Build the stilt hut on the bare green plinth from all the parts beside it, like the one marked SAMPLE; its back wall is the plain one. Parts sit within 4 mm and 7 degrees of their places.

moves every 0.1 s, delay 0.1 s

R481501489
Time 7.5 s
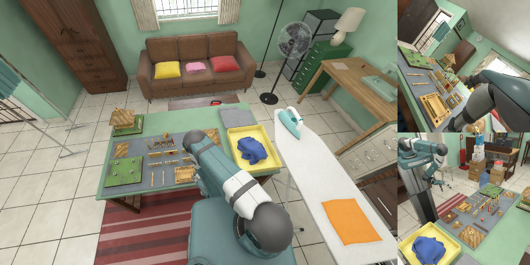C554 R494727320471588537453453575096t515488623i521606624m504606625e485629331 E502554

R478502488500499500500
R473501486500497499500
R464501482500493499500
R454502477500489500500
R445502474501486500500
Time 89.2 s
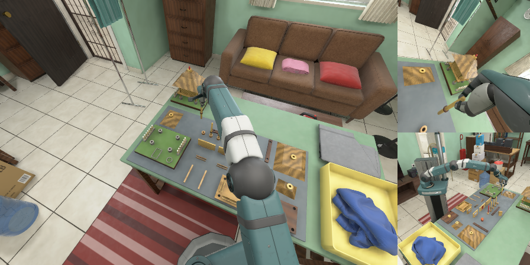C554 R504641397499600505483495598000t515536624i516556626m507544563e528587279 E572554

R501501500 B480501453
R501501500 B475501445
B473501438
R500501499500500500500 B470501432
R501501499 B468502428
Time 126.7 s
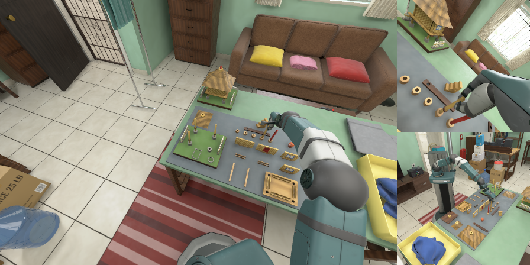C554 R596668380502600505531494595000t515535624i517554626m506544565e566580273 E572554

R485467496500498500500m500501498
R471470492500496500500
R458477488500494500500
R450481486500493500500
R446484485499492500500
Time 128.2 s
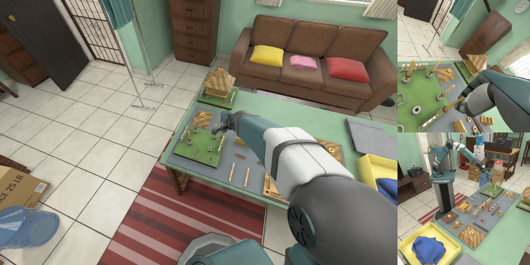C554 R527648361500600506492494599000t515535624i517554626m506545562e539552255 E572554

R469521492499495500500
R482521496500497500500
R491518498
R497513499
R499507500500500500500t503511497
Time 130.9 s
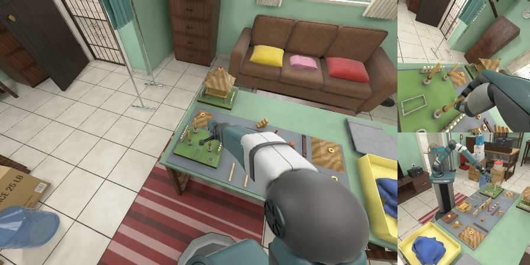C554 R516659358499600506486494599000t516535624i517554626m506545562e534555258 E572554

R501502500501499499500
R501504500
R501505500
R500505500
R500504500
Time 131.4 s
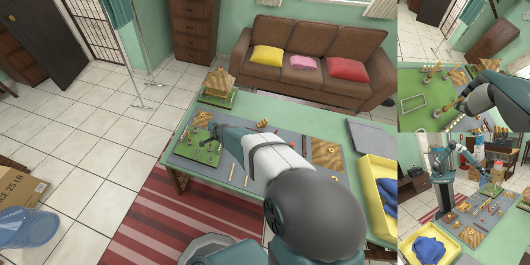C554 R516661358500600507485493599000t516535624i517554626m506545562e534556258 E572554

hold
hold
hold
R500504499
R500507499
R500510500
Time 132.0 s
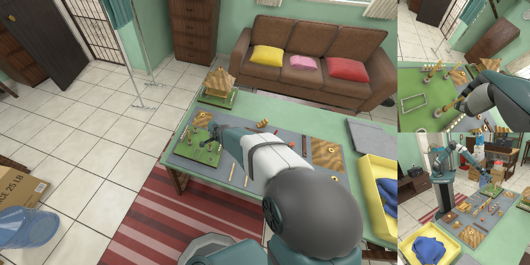C554 R516662358500600507485493599000t516535624i517554626m506545562e534556259 E572554

R500510500
R500508500
R500506500t501508497i501492497
Rt500503499i500497499
Rt500499500i500501500
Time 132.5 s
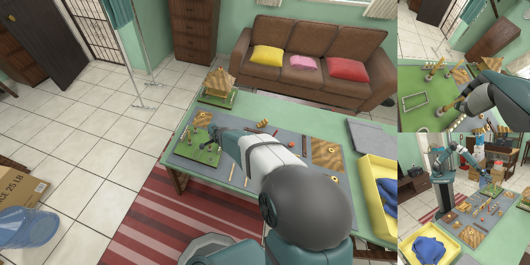C554 R516665358500600507485493599000t516535624i517555626m506545562e534558261 E572554

Rt500497500i500503500
Rt501495500i500505500
Rt500490500i499512499m500499505
Rt499494500i498510499m500499504
Rt499498500i499506500m500499508
R500500499
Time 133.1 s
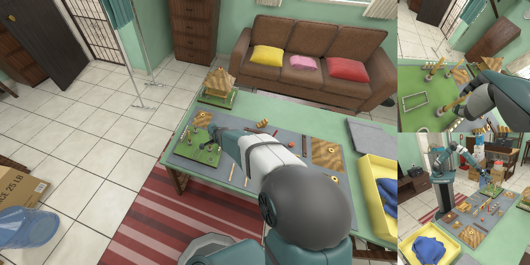C554 R516665358500600507485493599014t516526624i516565625m506544566e534558261 E572554

R500495499m500501504
R501488500m500500502
R506477499500501500500m500500502
R513470497500502500500m500500502
R525474493500505500500m500500502
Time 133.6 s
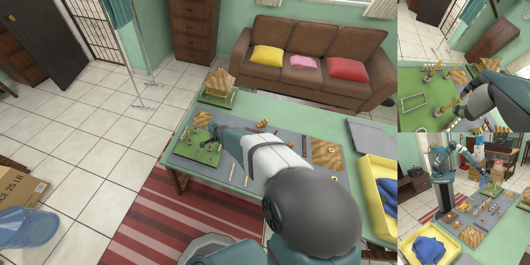C554 R517660357500600507485493599013t516527624i515567626m506543572e534555258 E572554

R536485490500507500500
R548496489500509500500
R554503487500510500500
R557507486500510500500
R557507486500510500500
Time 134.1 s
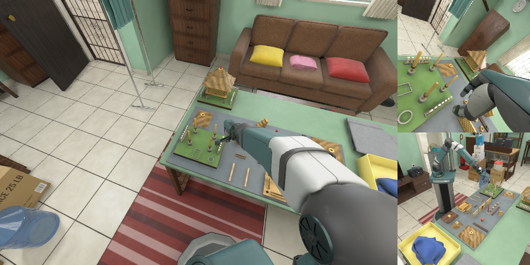C554 R536653353500600507498493600013t516527624i515567626m506543574e541549251 E572554

R558507486500511500500
R559507486500511500500
R559507486499511500500
R559507486500511499500
R559507485500511499500
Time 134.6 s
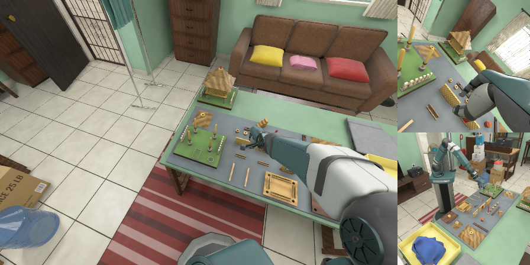C554 R564656346502600507517493598013t516527624i515567626m506543574e551548249 E572554

R559507485500511500500
R558507485500511500500
R558507485500511500500
R559507485500511500500
R559507485500511500500
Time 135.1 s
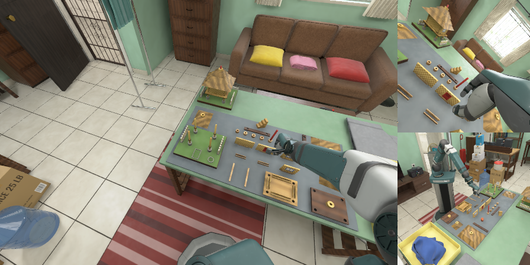C554 R593659339503600506536493593013t516527624i515567626m506543574e561549248 E572554

R559507485500511499500
R558507485500510499500
R553506486500509499500
R547506487500508500500
R535504490500506500500
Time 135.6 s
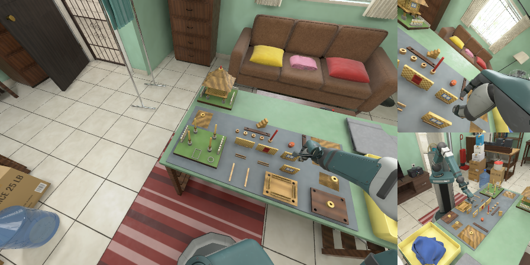C554 R621662332504600505553493585013t516527624i515567626m506543574e572553248 E572554

R522503494500504500500
R511501497
R504501498
hold
hold
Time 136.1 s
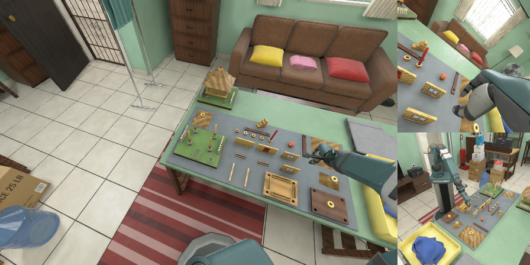C554 R631663329504600505558493581013t516527624i515567626m506543574e577555248 E572554

hold
Rt499496501i499505501
Rt499485502i499518502
Rt499472501i499530500
Rt500468498i500531497
Rt501475497i501521496
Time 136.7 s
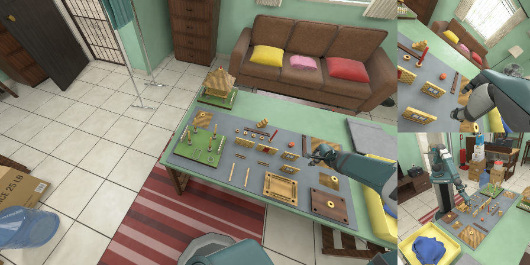C554 R631663329505600505558493581036t515513626i514585628m506543574e577555248 E572554

hold
hold
hold
B500500501
B500500507
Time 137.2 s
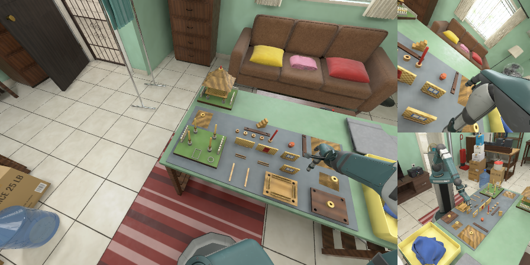C554 R631663329505600505558493581071t516488623i515606624m506543574e577555248 E572554

B500500519
B500500535
R499501501 B500500548
R499501501 B501500559
B501500568
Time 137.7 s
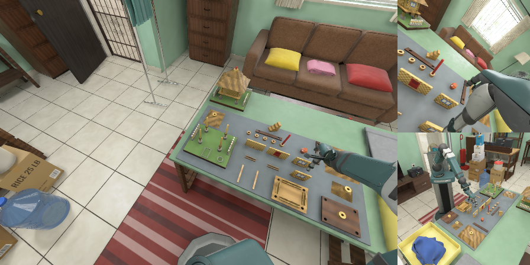C554 R631663329504600505558493581072t515488623i515606624m506543574e578555247 E571554

R499501500 B501500575
B501500579
B502500579
B502500576
B502500571
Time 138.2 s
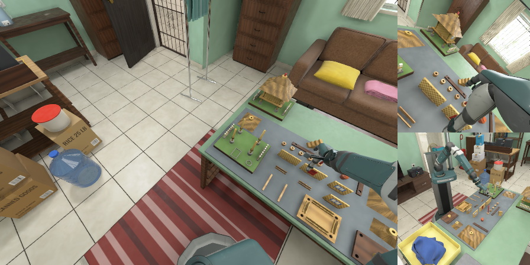C554 R631663329504600505558493581072t516488623i515606624m506543574e578555246 E572554

R500501500 B502500563
B502500552
B501500539
R501501499 B501500526
hold
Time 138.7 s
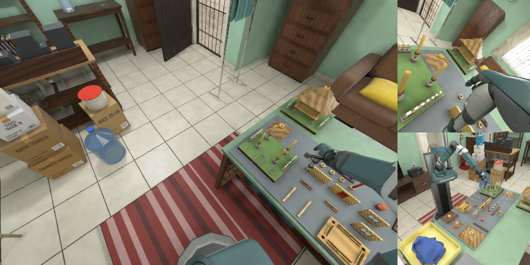C554 R631663329504600505558493581072t516488623i515606624m506543574e577555247 E572554

R501501499
hold
hold
R500501500
hold
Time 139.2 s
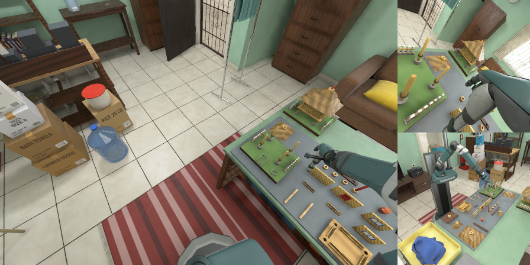C554 R631663329505600505558493581072t516488623i515606624m506543574e577555248 E572554

hold
hold
R502502500t500510502i500495502
R505503500500501500500t500516501i500489502
R511505501500502501500t500515499i500489501
R516506501500503501500t500510494i500488496
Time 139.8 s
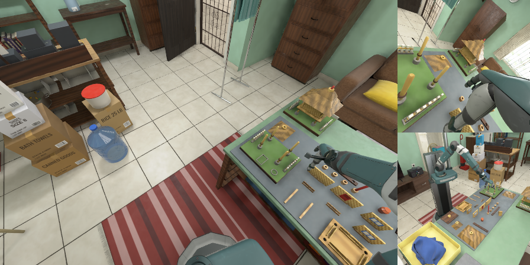C554 R632664329505600505558493581060t516497625i515600625m506543574e577556248 E572554

R522508502500504501500t500510488i500490491
R526510502500505501500t500510485i500486483
R530511502500506502500t501511488i501489486
R533512502500506502500t501512493i501490492
R535512502501506501500t500507498i500498500
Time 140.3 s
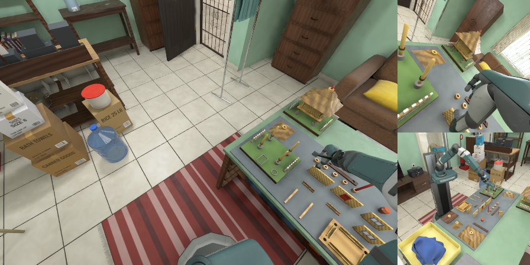C554 R644668330502600504565495576030t516515609i516578610m506543574e583562251 E572554

R536513502501506501500t500503499i501497499m500500499
R535513502500506502500t500501499i501495499m500500501
R535514502500506502500
R534515502501506501500t500501500m500500501
R533517502501505501500t500499500
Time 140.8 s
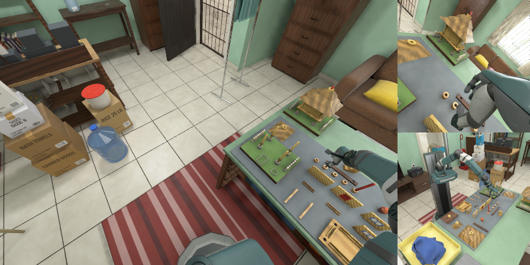C554 R661674332499600504573498569019t517523606i517570608m506543574e593574254 E572554

R532518501501505501500t500502499i500497499m500500498
R532520501501505501500t500499500i500499500m500500499
R530521501501505501500t500502499i500497499m500500499
R527523502500504501500t500501501i500501501m500500501
R520524502
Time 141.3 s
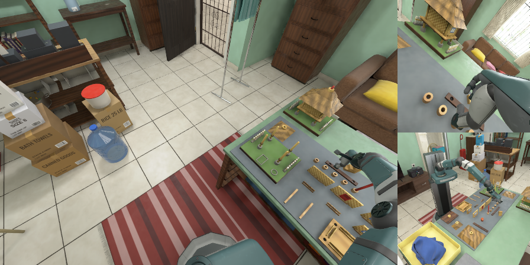C554 R678684333496600505579500561016t517524606i517567607m506543573e603595256 E572554

R514526500500502500500
R508523500
R504520500
R501514500
R500509500
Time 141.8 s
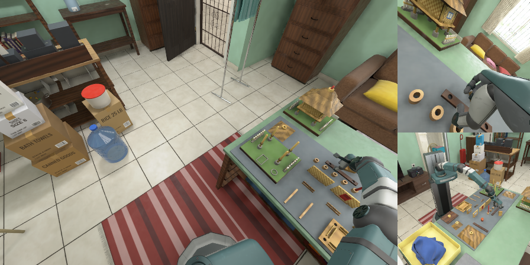C554 R684694333495600505580501560016t517525607i517569608m506543574e605606257 E572554

R500504500
R500502500
hold
R500501500
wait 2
R500505500
R500510500
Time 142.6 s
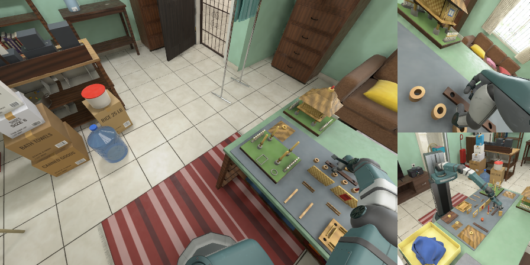C554 R684697333496600505580500560016t517525607i517569608m506543574e605608257 E572554

R501512500
R501510500
R500507499
hold
hold
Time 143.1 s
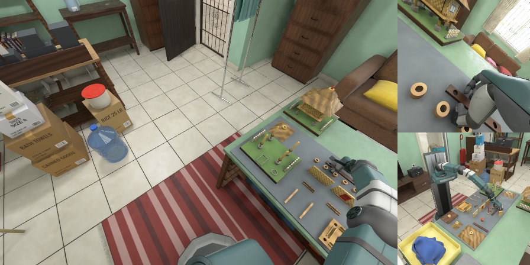C554 R684700333496600505580500560016t518525607i517569608m506543574e606611257 E572554

Rt499506500i501494500
Rt499508499i500497499
Rt499508497i501493497m500500498
Rt499513494i502488494m500500497
R499502501501500500500t500516492i503484491m500500497
